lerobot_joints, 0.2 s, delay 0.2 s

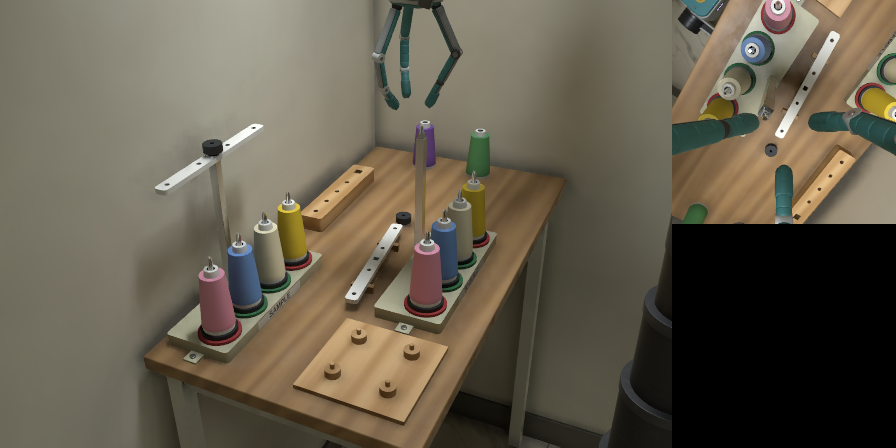R joints 105 33 -99 125 98 -83 77, 460 -34 320, 3 1 -100, 97 23 3, 47, tips 0 -30 199, 26 15 200, -26 15 200. Torso joints 458. Base. Camera -115 875 714, 54 -68 -50, -79 -61 -4
{"j1.pos": 104.9, "j2.pos": 33.1, "j3.pos": -98.5, "j4.pos": 124.8, "j5.pos": 98.1, "j6.pos": -82.5, "j7.pos": 76.9, "grip.pos": 27, "thumb_x.pos": 0.0, "thumb_y.pos": -29.8, "thumb_z.pos": 199.4, "index_x.pos": 25.8, "index_y.pos": 14.6, "index_z.pos": 199.8, "middle_x.pos": -25.7, "middle_y.pos": 14.8, "middle_z.pos": 199.6, "t1.pos": 458.4, "forward.pos": 0.0, "left.pos": 0.0, "turn_left.pos": 0.0}

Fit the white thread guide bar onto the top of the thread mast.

{"j1.pos": 97.2, "j2.pos": 25.4, "j3.pos": -102.4, "j4.pos": 110.3, "j5.pos": 93.4, "j6.pos": -79.5, "j7.pos": 69.0, "grip.pos": 27, "thumb_x.pos": 0.0, "thumb_y.pos": -29.8, "thumb_z.pos": 199.3, "index_x.pos": 25.8, "index_y.pos": 14.8, "index_z.pos": 199.8, "middle_x.pos": -25.7, "middle_y.pos": 14.8, "middle_z.pos": 199.5, "t1.pos": 460.1, "forward.pos": -0.1, "left.pos": -0.1, "turn_left.pos": 0.0}
